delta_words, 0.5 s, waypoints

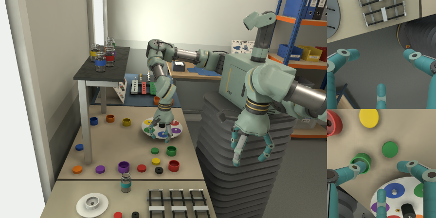R 42 633 988, 1 100 2, -52 -1 85, 62, tips 0 -39 146, 34 19 147, -34 20 146. L 277 429 598, 0 100 0, -34 0 94, 85, tips 0 50 147, 44 -25 147, -44 -25 147. Base. Camera 1539, 3 44 90, 100 -7 0

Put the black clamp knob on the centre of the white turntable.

R left 9 down 30 near 130 tipnear 1 ccw 12 open 1t500500500i500500500m500500500 L right 0 open 1t500500499i500499500m500500500 B500500500
